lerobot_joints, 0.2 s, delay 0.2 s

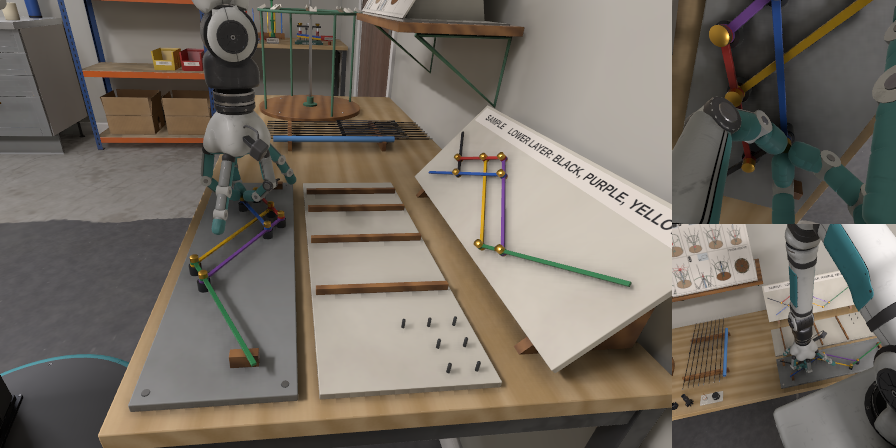R joints -3 51 118 0 10 -135, 471 23 22, 0 0 -100, -74 68 0, 6, tips 0 -10 131, 106 -35 135, 7 9 131, -7 9 131, -102 -33 138. Torso joints 734. Camera 425 -589 320, 29 82 -49, 95 -31 4
{"j1.pos": -3.1, "j2.pos": 51.2, "j3.pos": 118.4, "j4.pos": 0.1, "j5.pos": 10.3, "j6.pos": -134.6, "grip.pos": 4, "thumb_x.pos": 0.0, "thumb_y.pos": -10.3, "thumb_z.pos": 130.8, "index_x.pos": 106.4, "index_y.pos": -34.7, "index_z.pos": 135.0, "middle_x.pos": 7.3, "middle_y.pos": 8.9, "middle_z.pos": 131.2, "ring_x.pos": -7.2, "ring_y.pos": 8.7, "ring_z.pos": 130.9, "little_x.pos": -101.6, "little_y.pos": -33.4, "little_z.pos": 137.7, "t1.pos": 733.9}

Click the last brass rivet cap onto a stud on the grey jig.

{"j1.pos": -3.1, "j2.pos": 50.6, "j3.pos": 118.8, "j4.pos": 0.0, "j5.pos": 10.7, "j6.pos": -134.4, "grip.pos": 3, "thumb_x.pos": 0.0, "thumb_y.pos": -9.3, "thumb_z.pos": 130.8, "index_x.pos": 107.3, "index_y.pos": -34.9, "index_z.pos": 134.6, "middle_x.pos": 6.3, "middle_y.pos": 7.9, "middle_z.pos": 131.2, "ring_x.pos": -6.2, "ring_y.pos": 7.7, "ring_z.pos": 130.9, "little_x.pos": -101.7, "little_y.pos": -33.5, "little_z.pos": 137.6, "t1.pos": 733.4}
